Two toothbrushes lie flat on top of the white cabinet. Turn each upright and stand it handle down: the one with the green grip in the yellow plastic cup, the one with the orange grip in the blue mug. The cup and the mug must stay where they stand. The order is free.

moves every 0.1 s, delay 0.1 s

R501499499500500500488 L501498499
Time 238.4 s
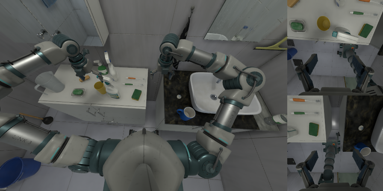C564 R531617339501600500600499498096e602576303 L431616335500600500600500497096e388559268

R500502501499502500500
R497506503498505500480
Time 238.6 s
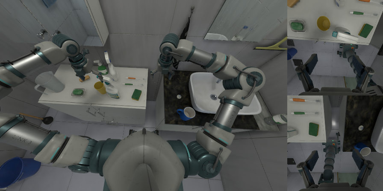C564 R531618340501600500600499497089e602577303 L431616336500600500600500497096e388559268

R495509507497509501500
R493511510495513501490
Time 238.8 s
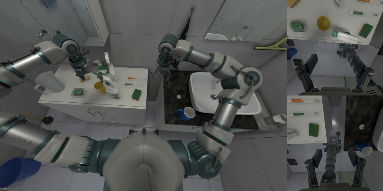C564 R530620341500600498600499493074e601577304 L431616336500600500600500497096e388559268

R492512512493515501500
R491512513493517502491
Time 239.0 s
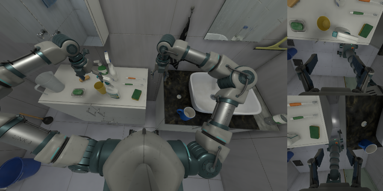C564 R528622343499600493598499482066e599579306 L431616336500600500600500497096e388559268

R491512514493517502500
R490512515493517503492
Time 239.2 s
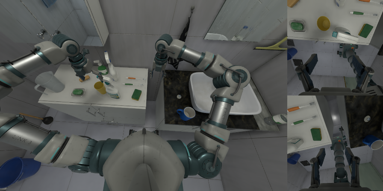C564 R526626348496599486594499466058e594582310 L431616335500600500600500497096e388559268

R488513517494518504500
R487514519494518504491
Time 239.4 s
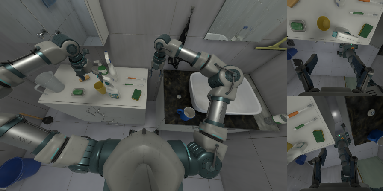C564 R523629352491598482589500454051e591584312 L431616335500600500600500497096e388559268

R486515519494517504500
R485516520494517504492e480513510
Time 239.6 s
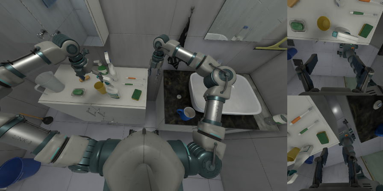C564 R520632355487597479583499445042e590586313 L431616335500600500600500497096e388559268

R484517521495518505500
R484517521496518506500
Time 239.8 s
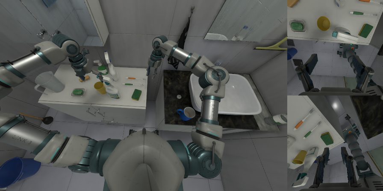C564 R517636360481595476575499434035e586589315 L431616335500600500600500497096e388558268

R484518521496518506500
R484518522496518506500
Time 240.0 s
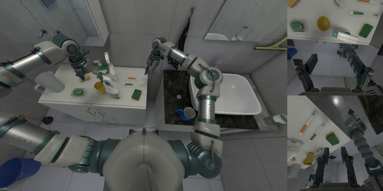C564 R512641366472593476563499423035e581594318 L431616335500600500600500497096e388558268

R484519522496518507500
R484519521497518507500
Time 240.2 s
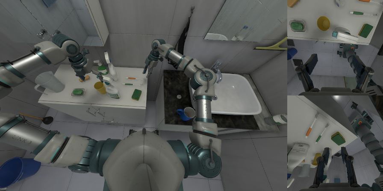C564 R508645371464590477552498415035e577598319 L431616335500600500600500497096e388558268

R484519520498518507500
R485519520498518508500
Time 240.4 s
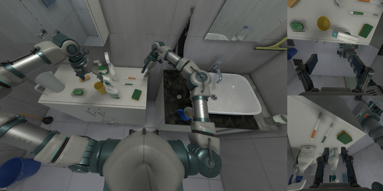C564 R505650376457588480540499408035e575602320 L431616335500600500600500497096e388558268

R486520519499518508500
R488520517499517508500
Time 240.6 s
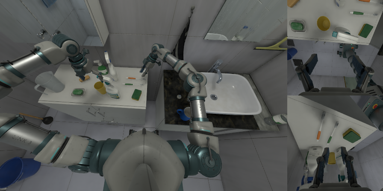C564 R501655381450585485527499404035e573607321 L431616335500600500600500497096e388558268

R490519515500517508500
R491519513500517507500
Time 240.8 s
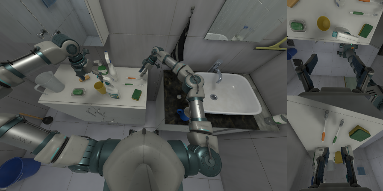C564 R499659384443582491515499401035e573611321 L431616335500600500600500497096e388558268

R492518511501515507500
R493519510501514506500
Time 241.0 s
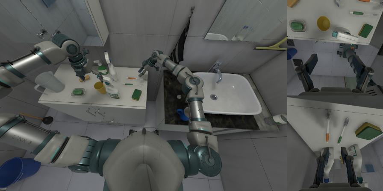C564 R496664387439579497503499400035e574614321 L431616335500600500600500497096e388558268

R493522508501512505500
R492524507501509504500
